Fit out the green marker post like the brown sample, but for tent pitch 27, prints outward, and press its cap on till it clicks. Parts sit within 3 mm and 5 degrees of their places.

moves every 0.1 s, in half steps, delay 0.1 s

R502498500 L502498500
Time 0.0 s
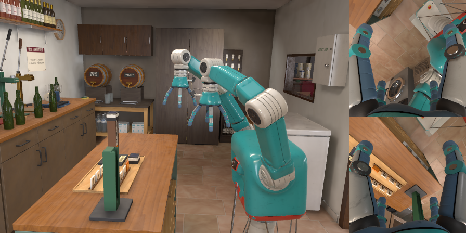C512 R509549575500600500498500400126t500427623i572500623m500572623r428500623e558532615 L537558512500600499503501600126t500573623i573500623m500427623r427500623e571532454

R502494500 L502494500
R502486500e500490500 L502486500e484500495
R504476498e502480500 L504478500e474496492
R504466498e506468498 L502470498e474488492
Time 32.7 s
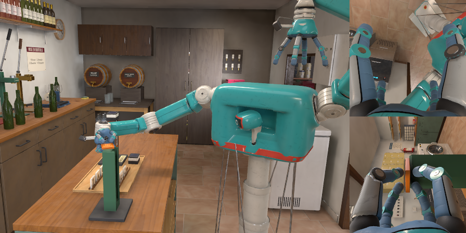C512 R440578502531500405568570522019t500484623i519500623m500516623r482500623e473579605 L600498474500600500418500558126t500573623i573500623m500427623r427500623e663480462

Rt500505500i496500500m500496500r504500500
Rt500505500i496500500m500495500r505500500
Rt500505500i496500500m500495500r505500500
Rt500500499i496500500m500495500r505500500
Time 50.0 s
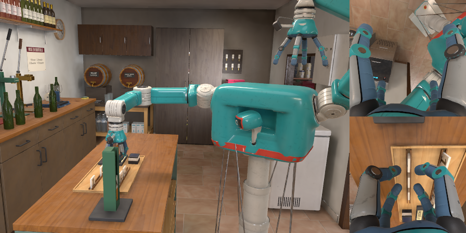C512 R443607533500600500434500575034t500477623i524500623m500524623r476500623e464545602 L600498474500600500418500558126t500573623i573500623m500427623r427500623e662480462

R498574518e503526508
R499554506e502518500
R500532502
R502514500
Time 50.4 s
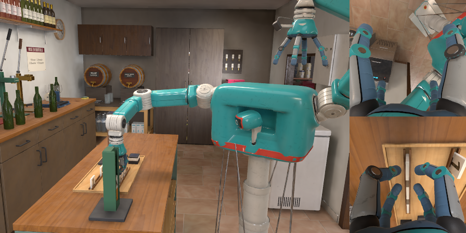C512 R442619535500600500434500575034t500477623i524500623m500524623r476500623e464549603 L600498474500600500418500558126t500573623i573500623m500427623r427500623e662480462

hold
hold
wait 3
R499508506500502500500
R501522508t500504500i496500500m500495500r504500500
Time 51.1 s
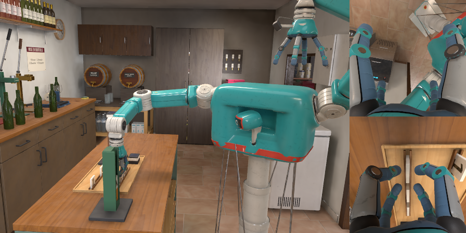C512 R443620535500600500434500575034t500477623i524500623m500524623r476500623e464550603 L600498474500600500418500558126t500573623i573500623m500427623r427500623e662480462

R501536508t500505500i495500500r505500500
R501540506t500505500i495500500m500494500
R502538502t500505500i495500500m500494500r505500500
R502528500t500505500i495500500m500494500r505500500
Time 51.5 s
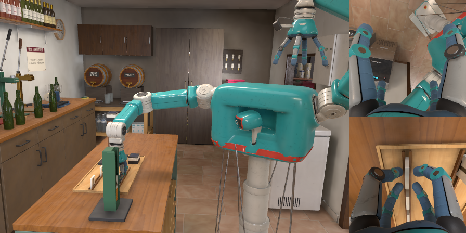C512 R443628536500600500435500576024t500482623i519500623m500519624r481500623e464554602 L600498474500600500418500558126t500573623i573500623m500427623r427500623e662480462

R502514502t500505500i495500500m500494500r505500500
Rt500505500i495500500m500494500r505500500
Rt500505500i495500500m500494500r505500500
Rt500502500i495500500m500498499r505500500
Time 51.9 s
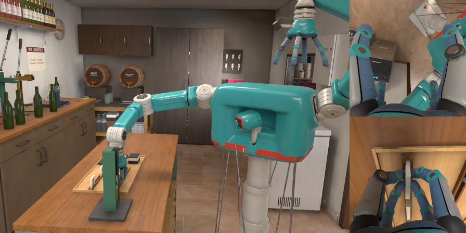C512 R443631536500600500435500576012t500487623i514500623m500513624r486500623e465555602 L600498474500600500418500558126t500573623i573500623m500427623r427500623e662480462

R500498500t500499500i498500500m500499499
R500498500t500506497i492500496m500489495r508500496
R500496500t500512494i485500491m500482490r514500491
R502484500t500515491i480500487m500477486r519500487
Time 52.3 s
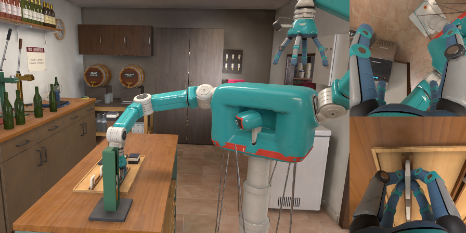C512 R443631536500600500435500576009t500489623i512500623m500511624r489500623e465555602 L600498474500600500418500558126t500573623i573500623m500427623r427500623e662480462

R502468500t500514492m500479487r518500488
R500442502i482500489r517500489
R500420502t500512493
R500402500
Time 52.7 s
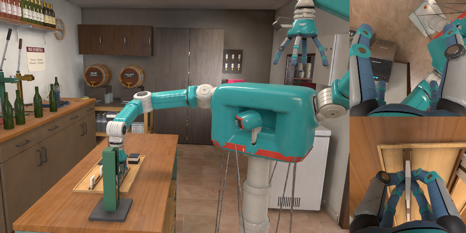C512 R443620536500600500435500576007t500490623i511500622m500510623r489500622e464550604 L600498474500600500418500558126t500573623i573500623m500427623r427500623e662480462

R502392500
R502388498e497446506
R503390494
R504392484
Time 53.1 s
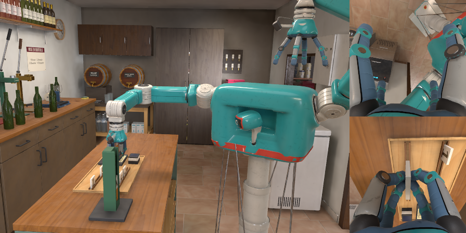C512 R443598535500600500435500576007t500490623i511500622m500510623r489500622e464539605 L600498474500600500418500558126t500573623i573500623m500427623r427500623e662480462

R506396471
R508402453
R510410439
R514422425
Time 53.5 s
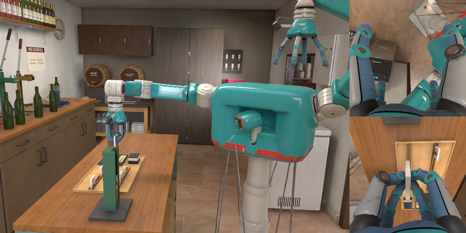C512 R444577526500600500434500576007t500490623i511500622m500510623r489500622e463534595 L600498474500600500418500558126t500573623i573500623m500427623r427500623e662480462

R515434417500498500500
R516450407
R517464401
R516480405
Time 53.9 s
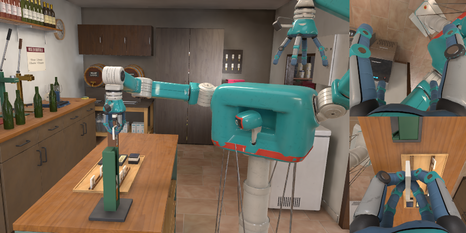C512 R447566506501600500434500575007t500490623i511500622m500510623r489500622e466531574 L600498474500600500418500558126t500573623i573500623m500427623r427500623e662480462

R515492415
R512500439
R507500465
R504498486
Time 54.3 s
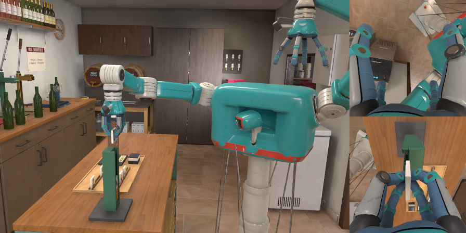C512 R450566492500600500434500575007t500490623i511500622m500510623r489500622e472530559 L600498474500600500418500558126t500573623i573500623m500427623r427500623e662480462

hold
hold
hold
R502506502
R502514502498498502500
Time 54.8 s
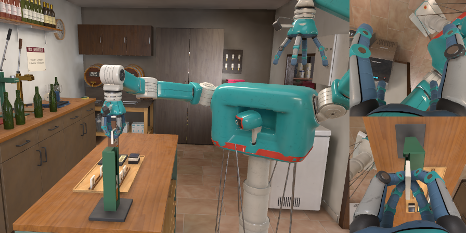C512 R450566492500600500434500575007t500490623i511500622m500510623r489500622e472530559 L600498474500600500418500558126t500573623i573500623m500427623r427500623e662480462

R502522502498496504500
R504524502498494504500
R504524502e494510513
R502522502e495504505
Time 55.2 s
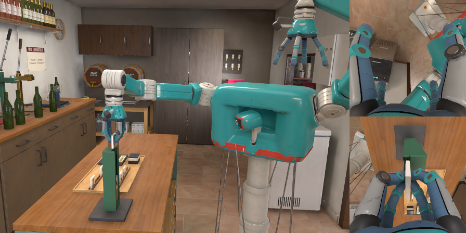C512 R450571492498600499432500573007t500490623i511500622m500510623r489500622e471533561 L600498474500600500418500558126t500573623i573500623m500427623r427500623e662480462

R500518502e498510502
R500516500e499510504
hold
R502498502
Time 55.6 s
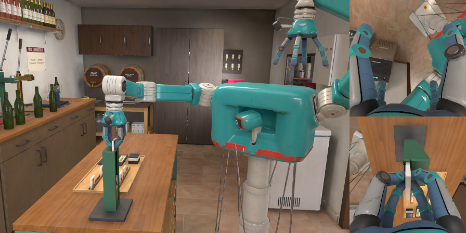C512 R450576492498600499431500573007t500490623i511500622m500510623r489500622e470535562 L600498474500600500418500558126t500573623i573500623m500427623r427500623e662480462

hold
hold
Rt500510494i487500492m500484491r513500492
Rt500503499i495500498m500494498r505500498
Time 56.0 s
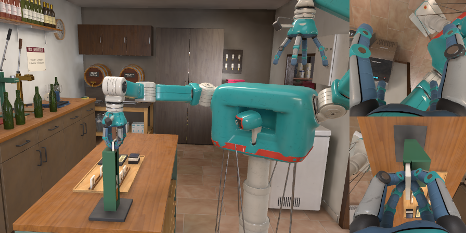C512 R450576492498600498431500573007t500490623i511500622m500510623r489500622e470535562 L600498474500600500418500558126t500573623i573500623m500427623r427500623e662480462

Rt500499500i501500500m500501500r499500500
Rt500498500i502500500m500502500r498500500
Rt500497499i503500499m500503499r497500499
hold
Rt500498500i502500500m500502500r498500500
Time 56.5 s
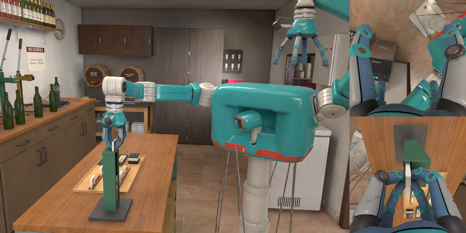C512 R450576492498600498431500573014t500486623i514500622m500513623r486500622e470535562 L600498474500600500418500558126t500573623i573500623m500427623r427500623e662480462

hold
Rm500502500
Rt500499500
hold
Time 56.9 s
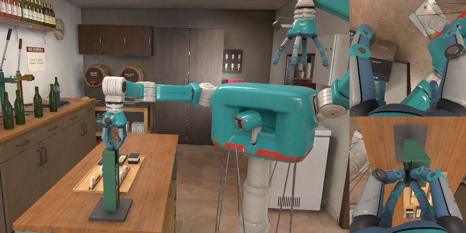C512 R450576492498600498431500573018t500485623i515500623m500516623r485500623e470535562 L600498474500600500418500558126t500573623i573500623m500427623r427500623e662480462

Ri501500500
Rr499500501
Rt500495501i505500501m500505500r495500501
R500484502t500492501i508500501m500508500r492500501
R499472506t500493500r493500500
R492470533
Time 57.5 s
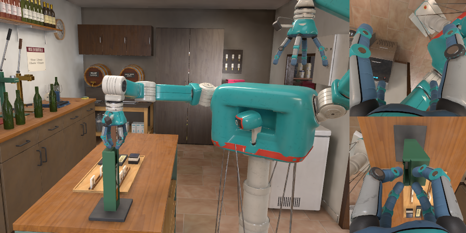C512 R450573492498600499432500573031t500478623i522500623m500522623r479500623e470533562 L600498474500600500418500558126t500573623i573500623m500427623r427500623e662480462

R482476564500502500500
R470494591
R466510603
R468524605
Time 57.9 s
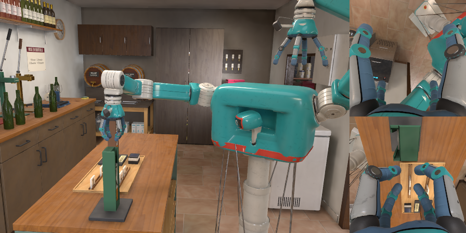C512 R444572509498600498432500573034t500476623i523500624m500524623r477500623e465533578 L600498474500600500418500558126t500573623i573500623m500427623r427500623e662480462

R469532601
R469540599502502498500
R469544599
R469546597
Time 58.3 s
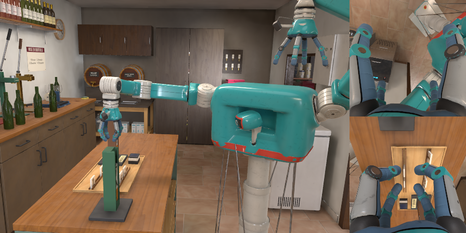C512 R437581531499600499433500574034t500476623i523500624m500524623r477500623e463536599 L600498474500600500418500558126t500573623i573500623m500427623r427500623e662480462

R469544597
R469544597e514486576
R469544597500502498500
R469544597
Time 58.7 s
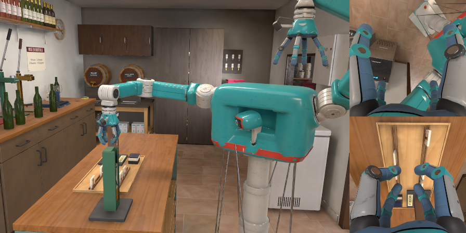C512 R431591551499600499433500574034t500476623i523500624m500524623r477500623e466534615 L600498474500600500418500558126t500573623i573500623m500427623r427500623e662480462

R467544597
R467544597
R469544597502502500500
R469546597
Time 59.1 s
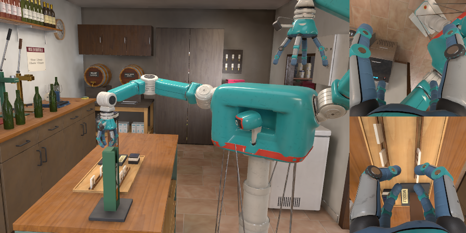C512 R424601572499600500434500575034t500476623i524500624m500524623r477500623e470531626 L600498474500600500418500558126t500573623i573500623m500427623r427500623e662480462

R470550591
R477562570
R486570543
R495558520
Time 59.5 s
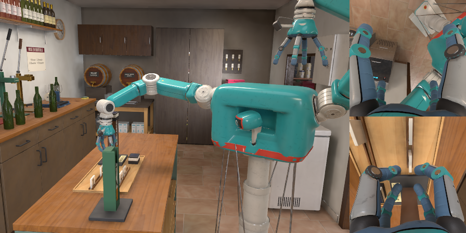C512 R419614587500600500434500575034t500476623i524500624m500524623r477500623e472533629 L600498474500600500418500558126t500573623i573500623m500427623r427500623e662480462

R499538506
R502516500
hold
hold
